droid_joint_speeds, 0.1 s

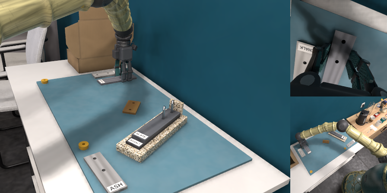R joints 106 14 37 57 -46 -62 -124, 982 -183 27, 1 -1 -100, -54 -84 0, 55. Torso joints 599. Base. Camera -57 -766 515, 82 37 -45, 43 -90 5

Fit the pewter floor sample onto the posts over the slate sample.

[0.00, 0.00, 0.00, 0.00, 0.00, 0.00, 0.00, 0.66, 0.000, 0.000, 0.000, 0.00]
